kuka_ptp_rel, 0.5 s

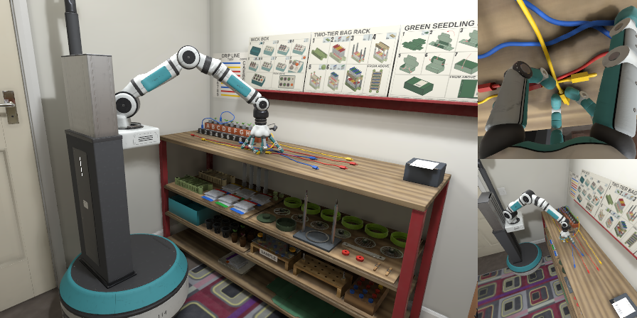R joints 36 48 78 2 53 119, 586 -366 784, 3 0 -100, -92 -40 -3, 22, tips 0 -18 131, 108 -35 134, 13 15 132, -13 14 132, -108 -35 134. Torso joints 562. Base. Camera -622 -1312 1173, 71 65 -27, 68 -74 2

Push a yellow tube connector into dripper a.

GRIP(1.4)
SET_thumb({thumb_x 0.0, thumb_y 3.8, thumb_z -1.7})
SET_index({index_x -4.4, index_y 1.4, index_z 4.2})
SET_middle({middle_x -2.2, middle_y -2.5, middle_z -1.9})
SET_ring({ring_x 3.0, ring_y -3.5, ring_z -2.6})
SET_little({little_x 7.6, little_y 2.1, little_z 4.9})
